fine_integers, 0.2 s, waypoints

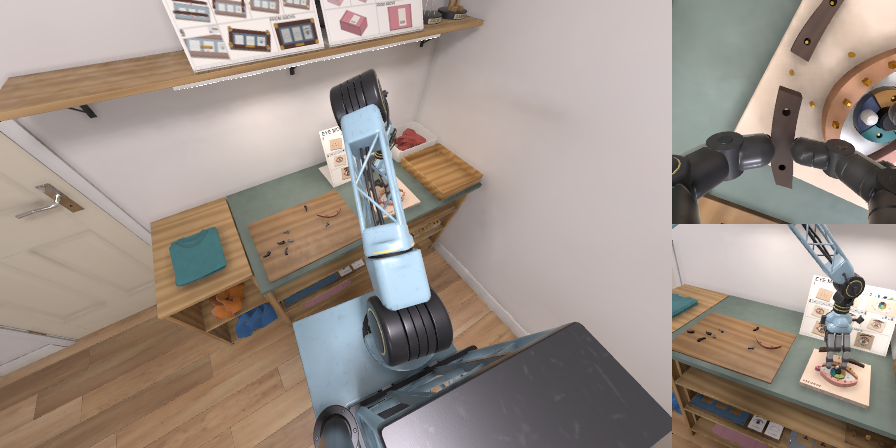R 746 -328 76, 0 1 -100, -84 -54 0, 11, tips 0 -19 159, 30 95 176, 0 15 160, -30 96 176. Camera 9 177 903, 55 -21 -81, -36 -93 0
74581,-32776,7552,-27564,14984,124,1141,0,-1940,15873,3034,9522,17571,0,1531,16036,-3034,9553,17604

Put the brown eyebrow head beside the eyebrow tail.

75612,-34593,7333,-26263,17159,14,0,0,-1116,15411,3034,9591,17577,0,283,15373,-3034,9595,17601
